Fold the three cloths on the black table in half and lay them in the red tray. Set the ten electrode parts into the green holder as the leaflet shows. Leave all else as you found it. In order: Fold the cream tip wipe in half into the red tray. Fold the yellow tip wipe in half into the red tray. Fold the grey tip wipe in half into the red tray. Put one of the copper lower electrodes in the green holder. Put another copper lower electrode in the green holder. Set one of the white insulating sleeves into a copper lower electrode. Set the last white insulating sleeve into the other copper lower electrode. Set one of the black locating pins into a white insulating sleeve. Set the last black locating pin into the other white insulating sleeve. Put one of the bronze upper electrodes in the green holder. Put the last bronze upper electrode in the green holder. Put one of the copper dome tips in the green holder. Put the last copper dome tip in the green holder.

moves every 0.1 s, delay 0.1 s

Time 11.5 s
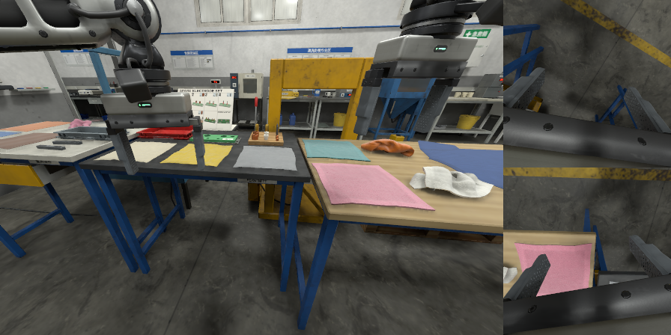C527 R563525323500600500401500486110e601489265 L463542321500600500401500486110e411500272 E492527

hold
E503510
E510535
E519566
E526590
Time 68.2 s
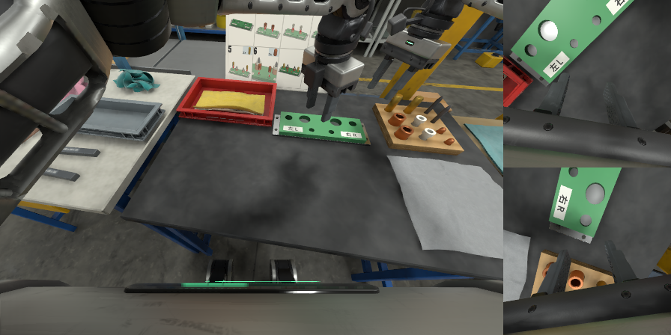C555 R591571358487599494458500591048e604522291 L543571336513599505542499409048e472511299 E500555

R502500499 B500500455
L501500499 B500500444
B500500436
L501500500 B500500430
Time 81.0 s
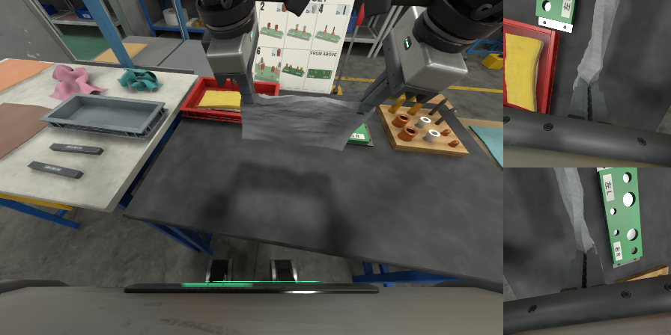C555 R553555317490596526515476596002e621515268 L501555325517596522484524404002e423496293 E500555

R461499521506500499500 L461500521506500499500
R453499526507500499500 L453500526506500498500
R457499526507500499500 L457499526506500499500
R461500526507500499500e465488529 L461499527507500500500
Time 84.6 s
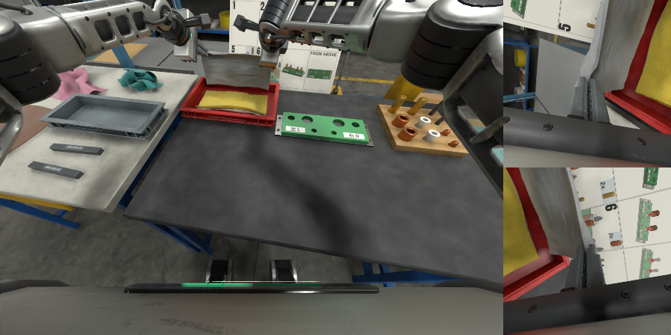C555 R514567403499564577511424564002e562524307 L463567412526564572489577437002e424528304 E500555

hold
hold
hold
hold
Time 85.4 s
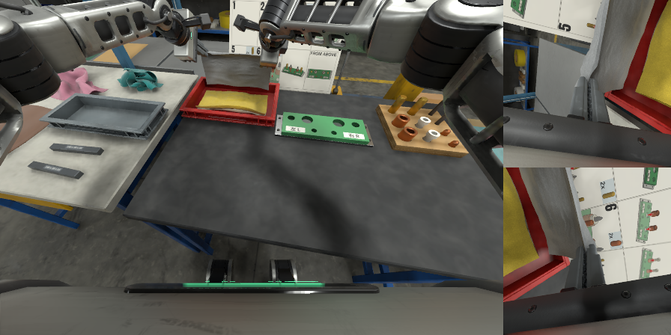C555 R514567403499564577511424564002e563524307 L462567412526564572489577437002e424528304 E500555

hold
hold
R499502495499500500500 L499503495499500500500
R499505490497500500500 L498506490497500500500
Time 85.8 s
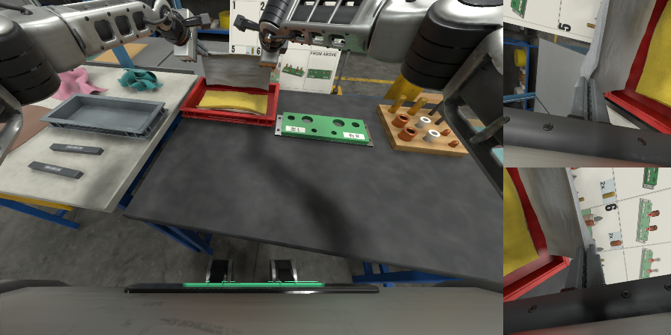C555 R514567403499564577511424564002e563524307 L462567412526564572489577437002e424528304 E500555

R499507489497501501500 L498507488496500501500
R498508489496501501500 L498508489496500501500
R498510488496500500500 L498509488496500501500
R498510487496500500500 L498510487496500501500
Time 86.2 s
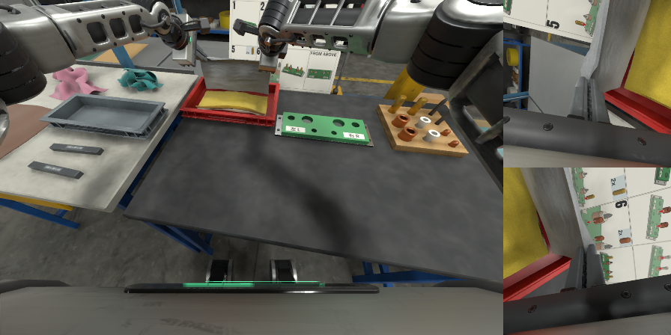C555 R513570398499568573512428568002e565524307 L461571407526568569488573432002e420527302 E500555

R498512486495500501500 L498511487495500501500
R498513486494500501500 L498512486494500501500
R498515485493500501500 L497515485493500501500
R497515484493500501500 L497516484493500501500
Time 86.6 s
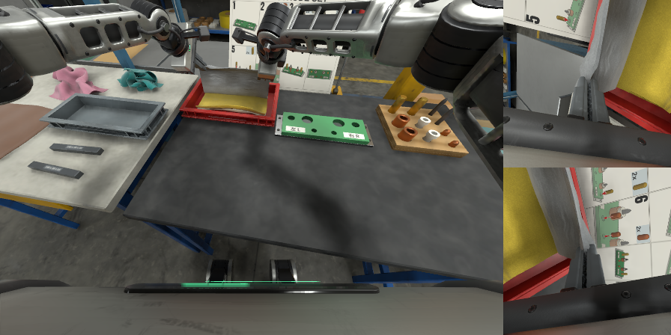C555 R513575393498573569513432572002e567525307 L461575402525573564488568427002e417527301 E500555

R497516485493500501500 L497517484493500501500
R497516485493500502500 L497516485493500501500
R498516485493500502500 L497516485493500501500e497499499
R498515486493500501500 L498515486493500501500
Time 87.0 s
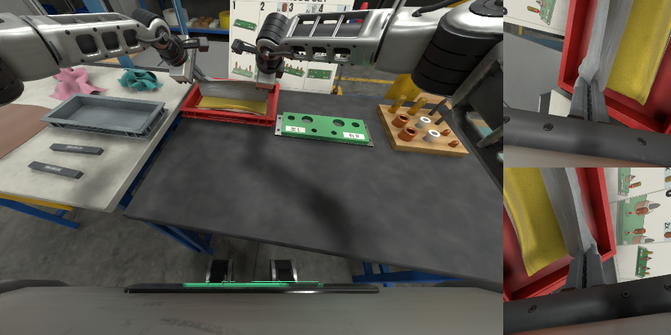C555 R511582386496579561514440579002e568527307 L459582395524580556487560421002e415528300 E500555

R498513487493500501500 L498513487494500501500
R497512488493500501500 L497513487493500501500
R498512488494500501500 L497511488493500501500
R498512488494500501500 L498511489494500502500
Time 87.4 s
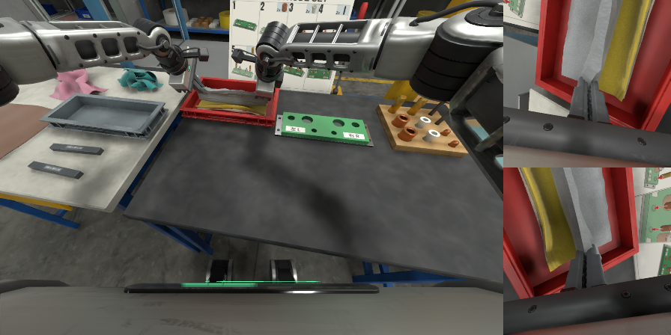C555 R511588380495585552515449585002e569529307 L458588389523585548486551415002e413528300 E500555

R499511489493500501500 L499511489494500502500
R498510490493500501500 L498510489493500501500
R498509490494500501500 L498509490493500501500
R498508490494500501500 L498508491494500501500
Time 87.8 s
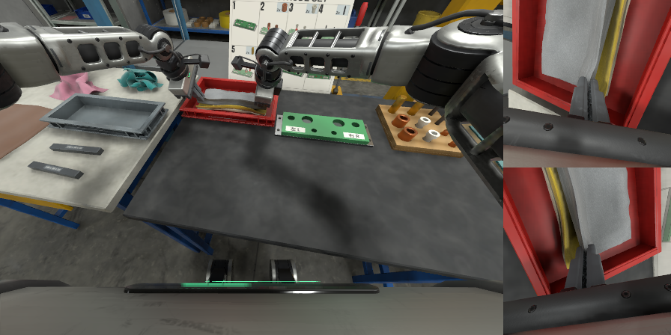C555 R510592375493590544516458589002e569531307 L458593384521590539485543411002e413529300 E500555

R499505494 L499505494
hold
R500500500 L500501500
hold
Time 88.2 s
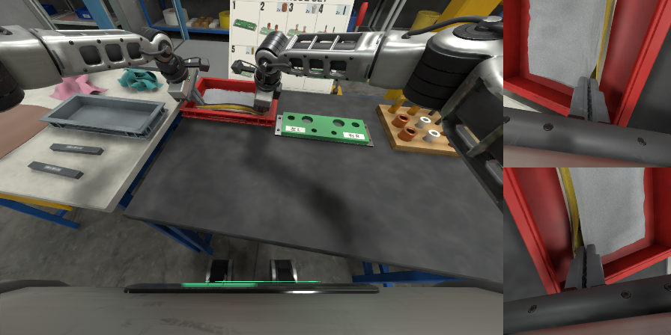C555 R509595372493592539516463591002e569532307 L457595381520592535485538409002e414529300 E500555

hold
hold
R500500500500500500518 L500500500500500500518
hold
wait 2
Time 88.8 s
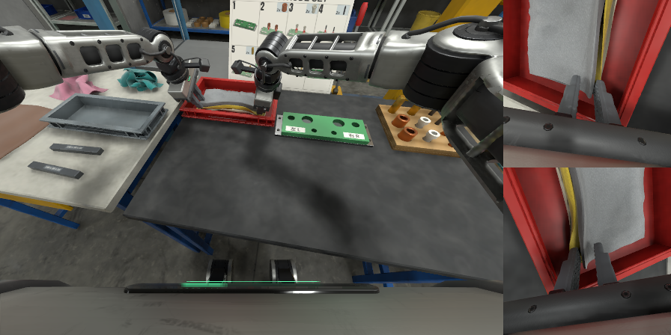C555 R509595372493592539516462591020e569532307 L457595381520592535485538409020e414529300 E500555

R500499499 L500498499
R500496498 L499496498
R499492496499500500500 L499493496499500500500
R499489494498500500500 L499490494498500500500
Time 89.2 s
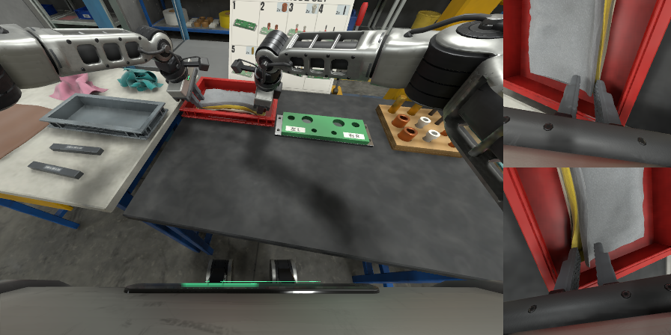C555 R509594372493592539516463591020e569531307 L457594381520592534485538409020e413529300 E500555

R499485493497500500504 L499484493497500501504
R499480491497500501500 L499479491497500501500
R498475489497500501500e504483498 L499475489497500500500
R498471488497500500500 L498471488497500500500
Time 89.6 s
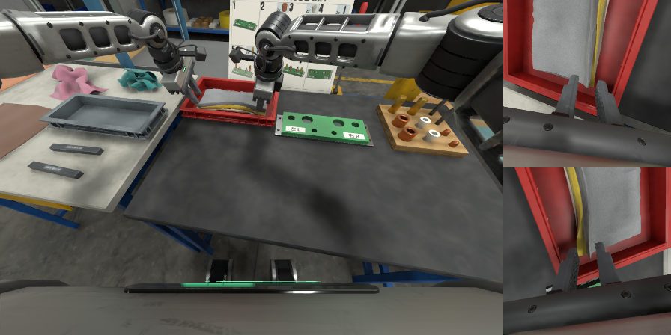C555 R509586368492593535516467593024e570528306 L456586377519593531484534407024e411525298 E500555

R498476490498500500500 L498476490497500500500
R499489495 L499488495
R500498499499500500500
hold
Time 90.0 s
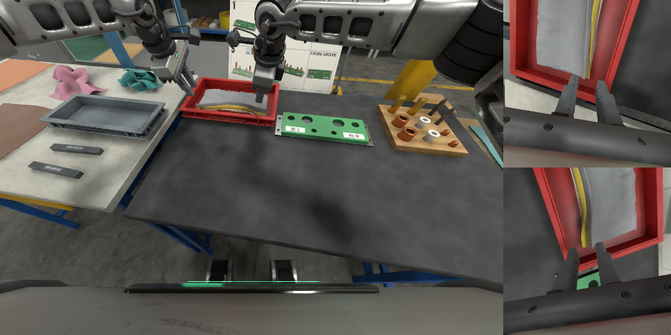C555 R508578365492594533516469594024e572522305 L456578374519594528484531406024e409521296 E500555

hold
R507496496501506502508 L502494497499500495508
R513492492501512504514 L505488493497500490514
R517490490501515505500 L506485491497500489500
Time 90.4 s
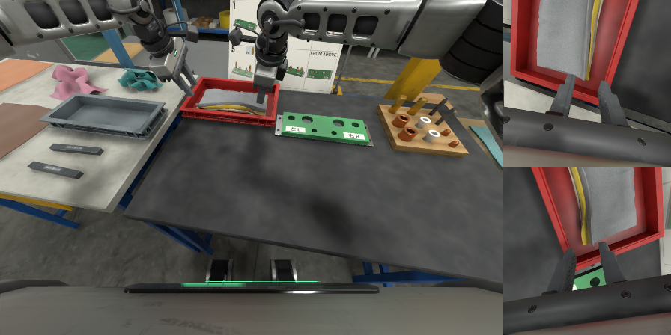C555 R510577364492594534523469592038e573522305 L456577373524593527486530406038e409521296 E500555

R516491490501515505506 L507486491497500489506
R516492491501515505500 L508488491497500488500
R517493491501514505506 L509490491497500488506
R517495490501514505500 L509493491496500488500
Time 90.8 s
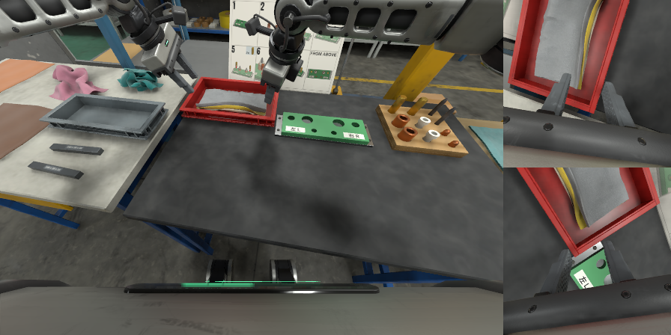C555 R517573360493593537545470584050e582519302 L460571369540589522491528404050e404522293 E500555

R517496490501515505507 L510495491496500488507
R517498491501516505500 L510497490497500487500
R518500491501516506508 L511498490497500487508
R518501491501517506500 L512498490496500486500
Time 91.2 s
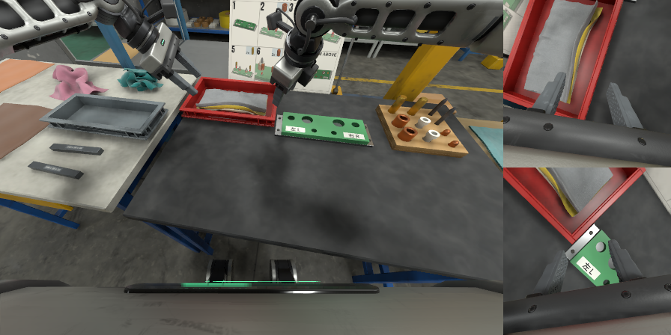C555 R525572355494591540565473571065e590518299 L464569365556581518496524403065e401525291 E500555

R519500491501517506507 L513498490496500486507e493510495
R518500491501517505500 L513499489496500486500e494509496
R518501491501517505508 L514499489496500486508
R519501492501517506500 L515500489496500486500
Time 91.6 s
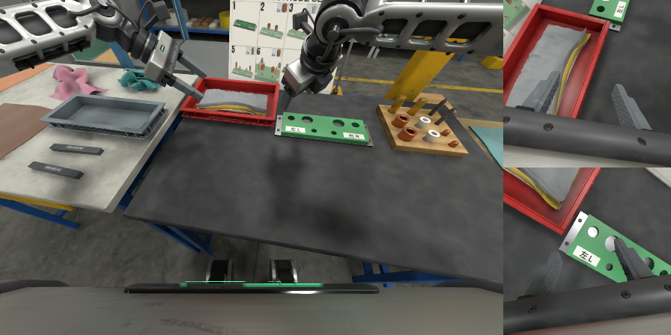C555 R533572351497590543583478551080e597519295 L470568360572569514501518402080e397529289 E500555

R520500492501517506507e515499489 L516500489496499486507
R519502491501517506500e514499489 L517501489496499487500
R519502491501517505508 L518502489496500487508
R520503492501517505500 L519502489496500486500
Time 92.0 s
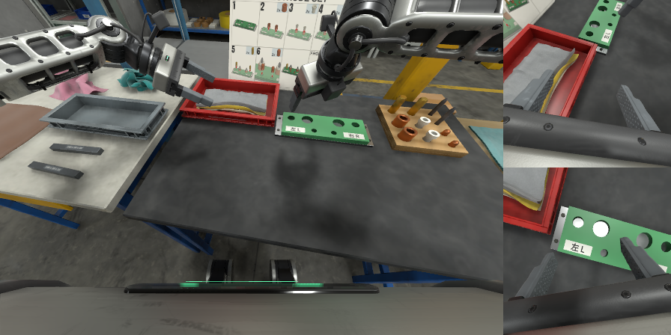C555 R541572348501589545595486527095e604519290 L477568356584553511505512401095e395536287 E500555

R520503492501517506507 L519503488496500486507
R520503491501517506500 L520505488497500486500
R520504491501516505508 L521506488497500486508
R520505492501516505500 L521508488496500486500
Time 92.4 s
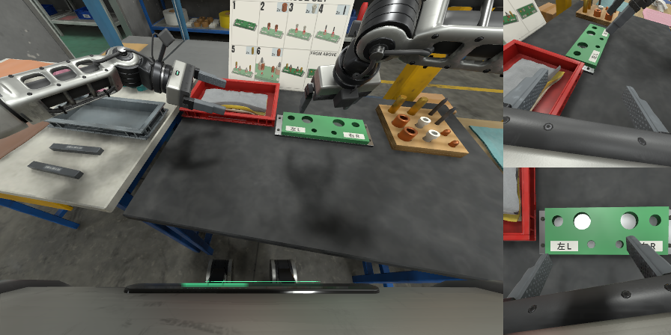C555 R550574344505588546600494501110e610521285 L486570350593535508507505400110e395544286 E500555

R519505493501516505500 L520508489496500487500
R512503495501510503500 L512506493498500492500
R504501498500503501500 L504502497
hold
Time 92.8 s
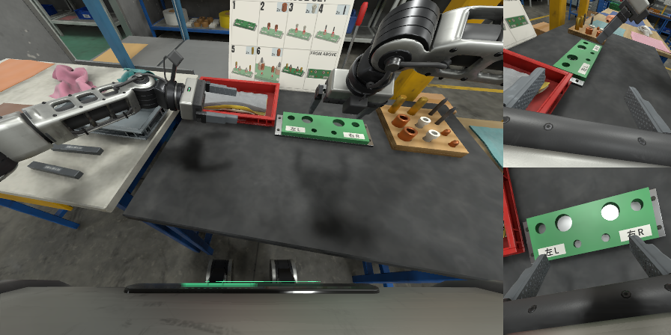C555 R557575341508588547599500483110e615523280 L492573347598521507507500400110e397553285 E500555

hold
R516500499500500500492
R533500498500500500485
R540500497
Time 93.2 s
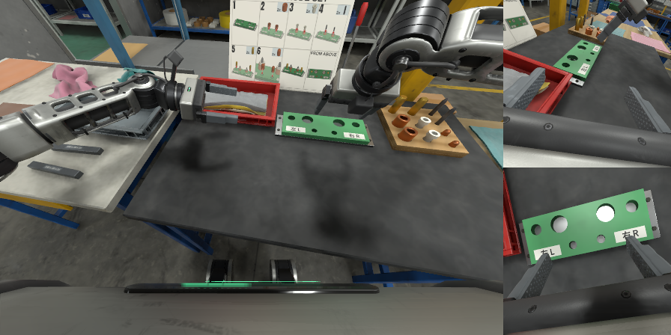C555 R561575341508588546599500483095e616524278 L492573346598521507507500400110e397553284 E500555

R539500497500500500492e518502470
R539500497
R539499497500500500492
R539500497
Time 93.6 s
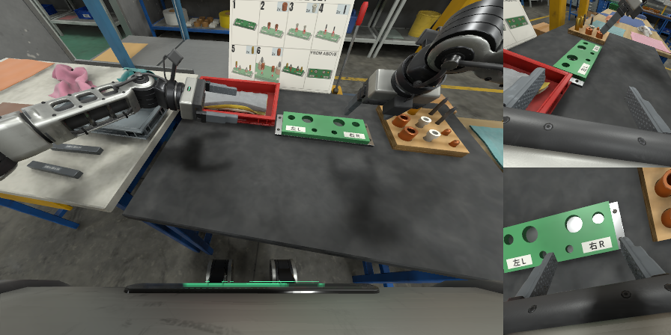C555 R581575339508588546599500483079e626526262 L492572346598521507507500400110e396553285 E500555

R539500497500500500492
R539500497
R539500497500500499493
R539500497
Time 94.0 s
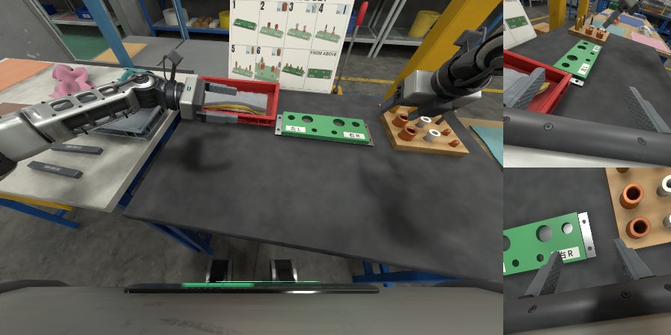C555 R596575338507588546599500483064e629528253 L492572346598521507507500400110e396553285 E500555

R539499497500501500492
R539499497
R536500497500500500500
R522500498
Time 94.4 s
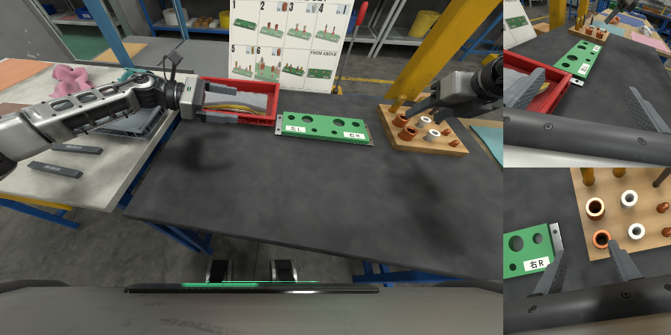C555 R613575337508588546599500483056e631531244 L492572346598521507507500400110e396553285 E500555

R508500499
hold
hold
R500514504500500500496
R501527507500500500492
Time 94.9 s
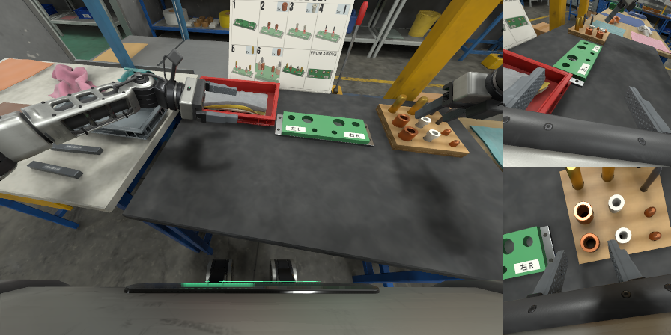C555 R616575337508588546599500483056e632531242 L492572346598521507507500400110e397553285 E500555

R502529506
R502524504
R500519502
R500515501
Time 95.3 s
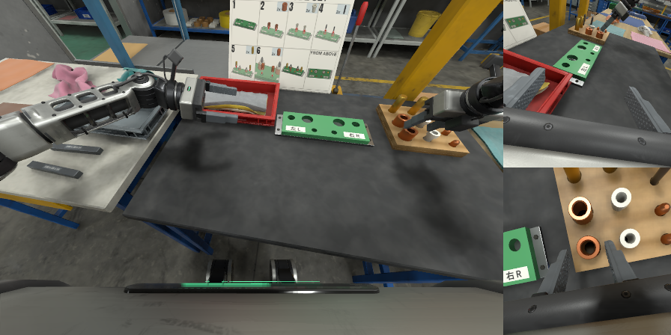C555 R617586339508588546599500483048e631532244 L492572346598521507507500400110e397553285 E500555

R500512500
R500510500
R500507500
R500505500
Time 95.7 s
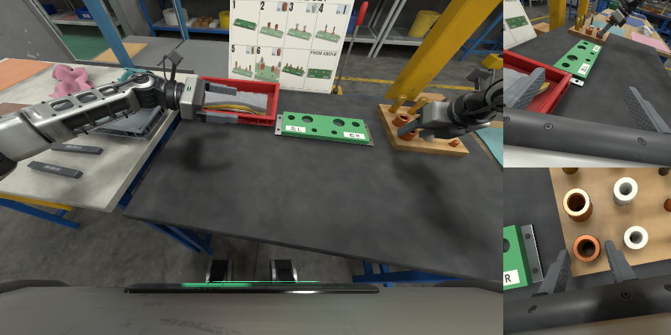C555 R617592339508588546599500483048e631533245 L492572346598521507507500400110e396553285 E500555

hold
hold
hold
R500500500500500500491
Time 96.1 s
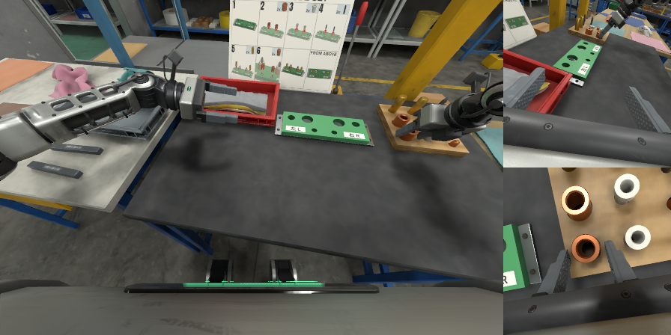C555 R617593339508588546599500483048e631533245 L492572346598521507507500400110e397553285 E500555

hold
hold
hold
R500500500500500500488
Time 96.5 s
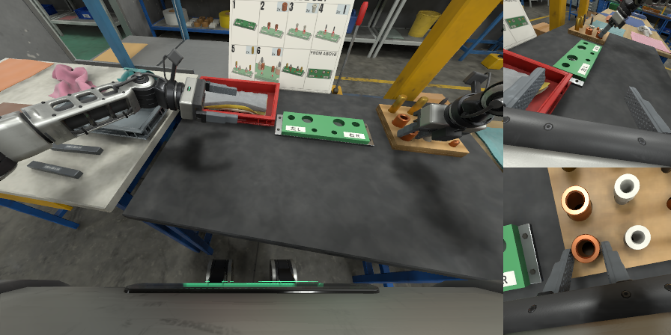C555 R617593339508588546599500483039e631533245 L492572346598521507507500400110e397553285 E500555

hold
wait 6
R500495500
R500490500
R500487500
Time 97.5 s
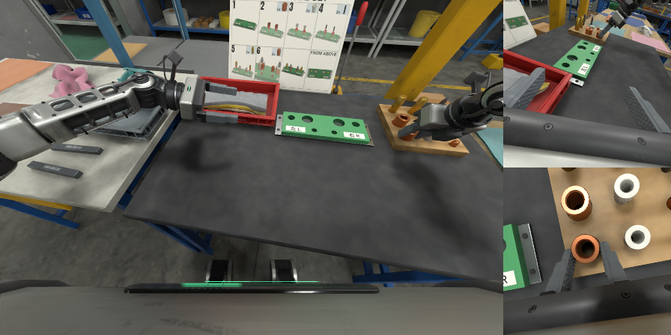C555 R617592339508588546599500483035e631533245 L492572346598521507507500400110e396553284 E500555

R498487500
R494485501
R489485503
R482487506e497494510
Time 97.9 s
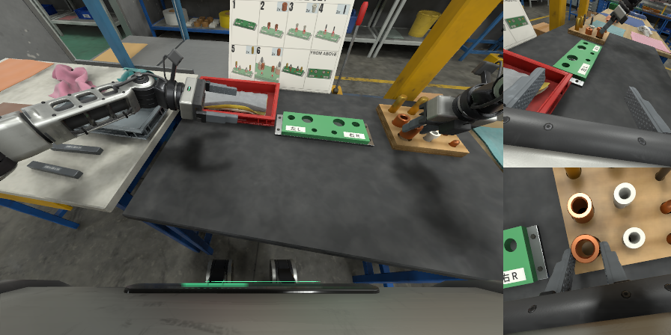C555 R616587339508588546599500483035e631532245 L492572346598521507507500400110e396553285 E500555

R476490507e496494514
R472494508e496495516
R468498509e494494521
R463499511e492495527
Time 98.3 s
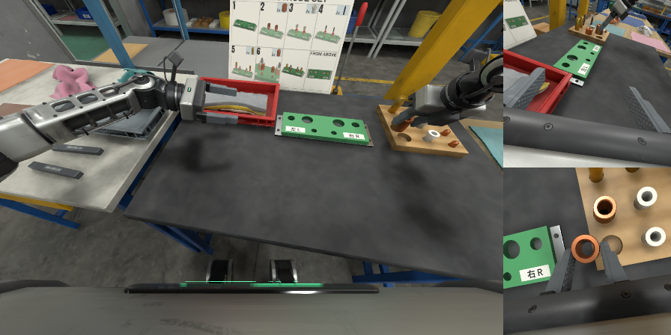C555 R606583342508588546599500483035e630531250 L492573346598521507507500400110e397553285 E500555

R458499512e490494529
R453500513
R451499514
R450499514
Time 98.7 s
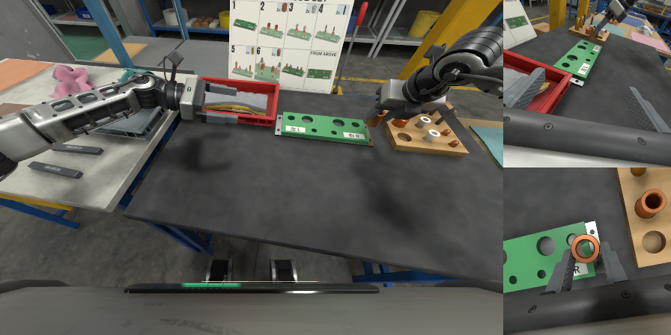C555 R588583347508588546599500483035e625528263 L492573346598521507507500400110e397553285 E500555

R452499514
R454499514
R457500512
R463499510e477495525
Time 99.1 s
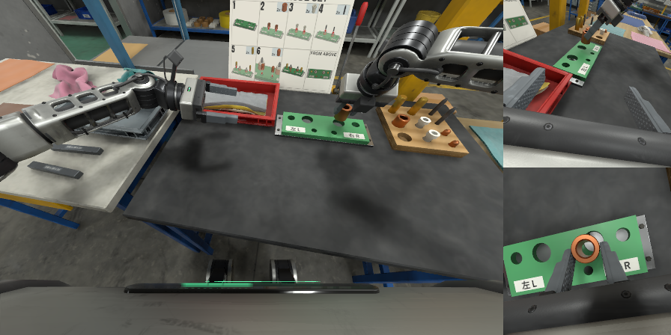C555 R565583354508588546599500483035e613526283 L492573346598521507507500400110e397553284 E500555

R469499509
R474503508
R478507506
R483508505
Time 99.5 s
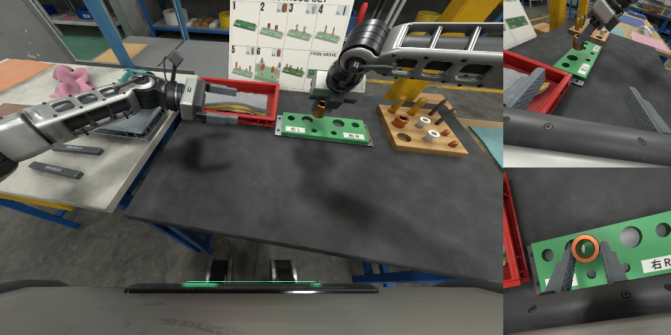C555 R553584358508588546599500483035e606526289 L492573346598521507507500400110e397553284 E500555

R488508503
R494505501
hold
hold
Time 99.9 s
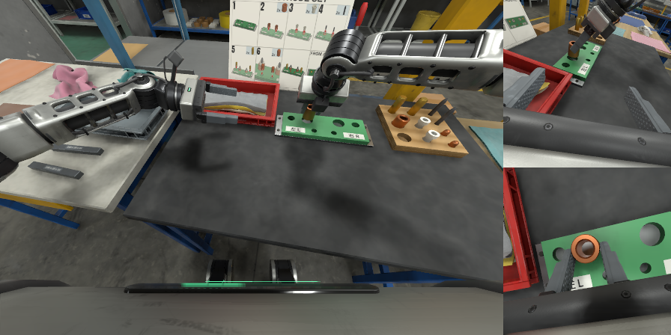C555 R547587359508588546598500483035e602527293 L492573346598521507507500400110e397553284 E500555

R501502500
R501504501
R501505501
R500504500
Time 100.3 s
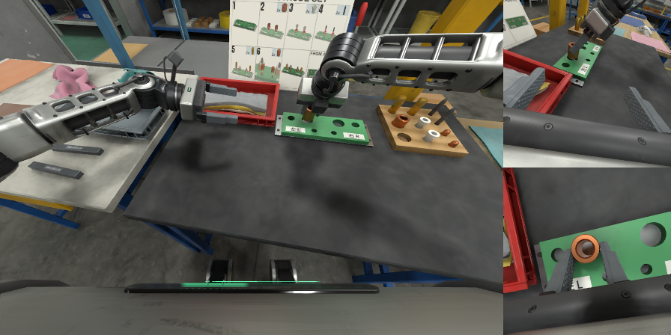C555 R548589360508588546599500483035e602528293 L492573346598521507507500400110e397553284 E500555

R499503500
R499502500
R500502500
hold
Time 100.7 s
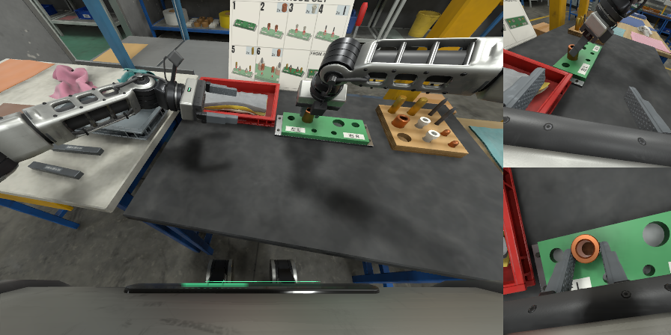C555 R548590360508588546599500483035e601529293 L492573346598521507507500400110e397553284 E500555

R500500500
hold
R500500499
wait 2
R500502500
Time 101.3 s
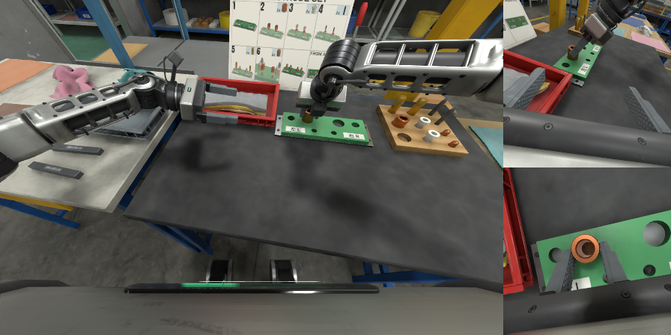C555 R548591359508588546599500483035e601529293 L492573346598521507507500400110e397553284 E500555

R500505500
R500506500
R500505500
R500503500
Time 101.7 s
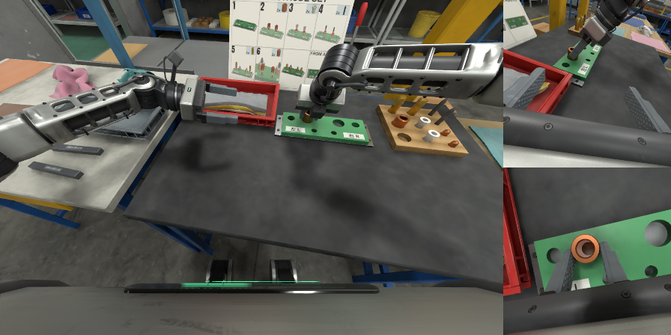C555 R548593359508588546599500483035e601530293 L492573346598521507507500400110e397553284 E500555

R500502500
R500503500
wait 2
R500505499
R500507499
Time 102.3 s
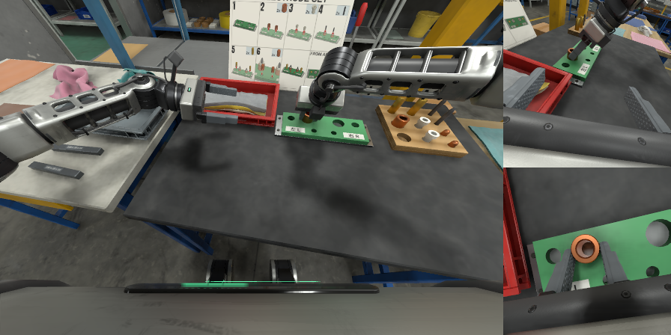C555 R548594360508588547599500483035e601531294 L492573347598521507507500400110e397553285 E500555

R500509499
R499510499
R499511499
hold
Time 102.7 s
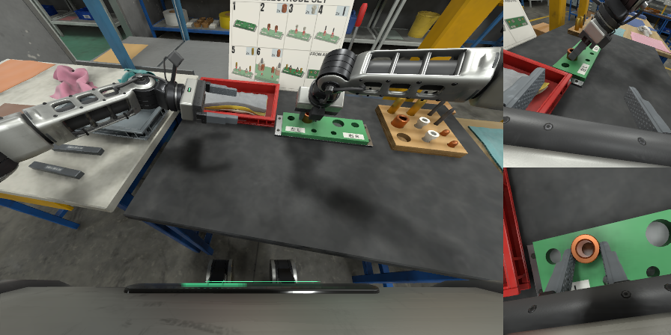C555 R548594360508587548598500482035e601531294 L492573347598521507507500400110e397553285 E500555

hold
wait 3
R500512499496499501500
hold
R499511499496499501500
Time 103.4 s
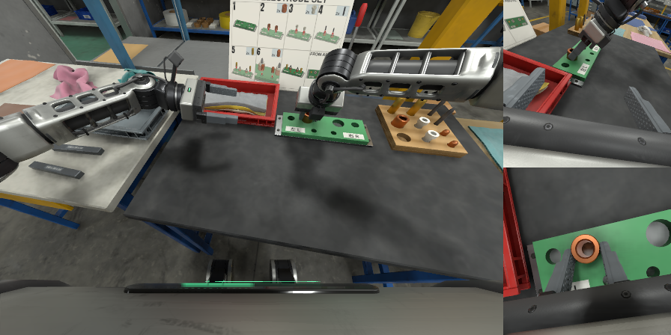C555 R548594360508588547599500483035e601531294 L492573347598521507507500400110e397553285 E500555

hold
R499510499
R500509499
R500508499
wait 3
R499505499
R499503499
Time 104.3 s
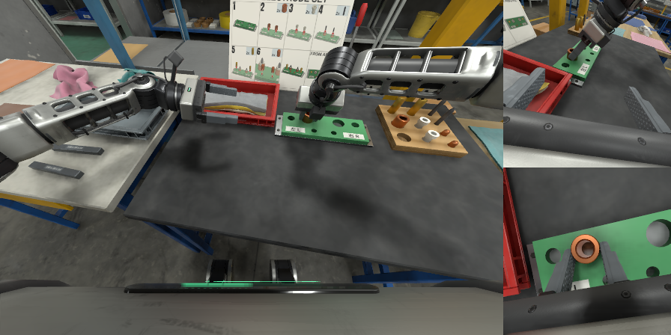C555 R548594360508588546599500483035e601531294 L492573347598521507507500400110e397553285 E500555

R499501499
R499499500
R500498500
R500496500
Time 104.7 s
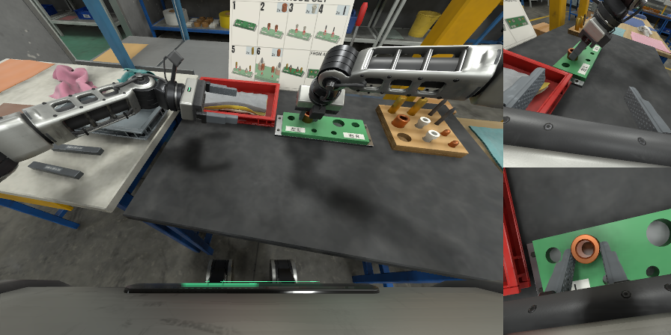C555 R548594359507589544599500483035e601531293 L492573346598521507507500400110e397553284 E500555

hold
R500497500
hold
hold
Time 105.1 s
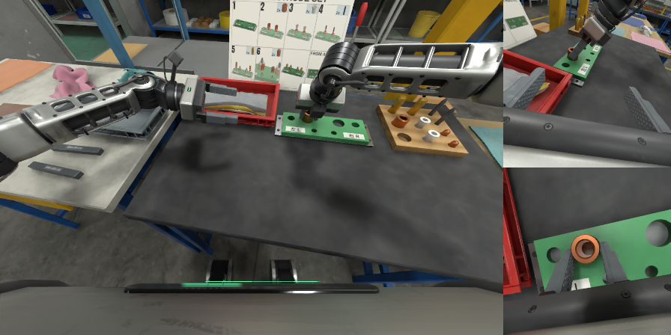C555 R548593359507589544599500484035e601530293 L492573346598521507507500400110e397553284 E500555

hold
R500501500e498496501
R500503500e500498500
hold
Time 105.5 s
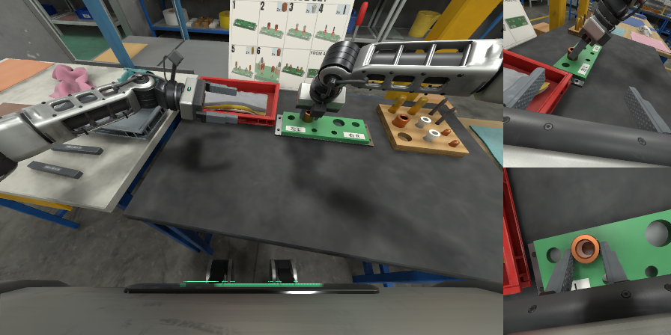C555 R548593359507589544599500483035e601529293 L492572346598521507507500400110e397552285 E500555

hold
L500501500
hold
R500500500500500500512
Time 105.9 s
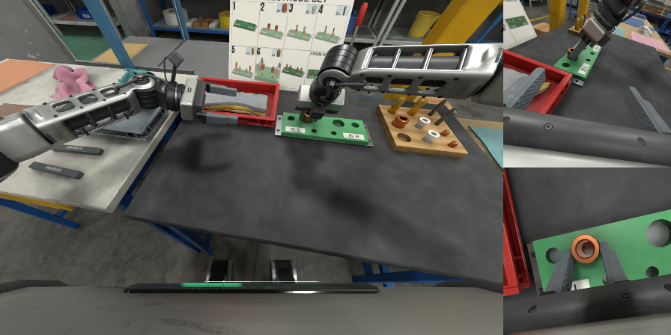C555 R548594359507589544599500483035e601530293 L492573347598521507507500400110e397553284 E500555

hold
hold
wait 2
R500500499
R500499499
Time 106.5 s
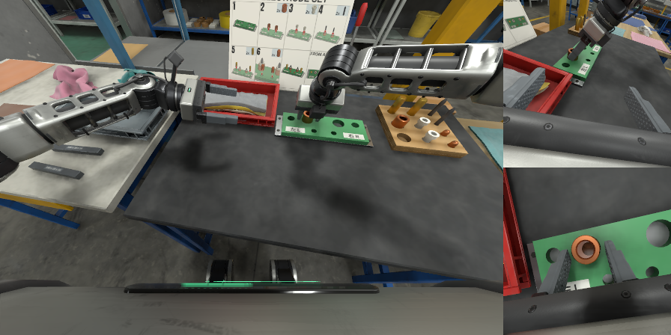C555 R548594360507589544599500484047e601530294 L492573347598521507507500400110e397553285 E500555

R500495500
R500490501
R500484501
R500480500
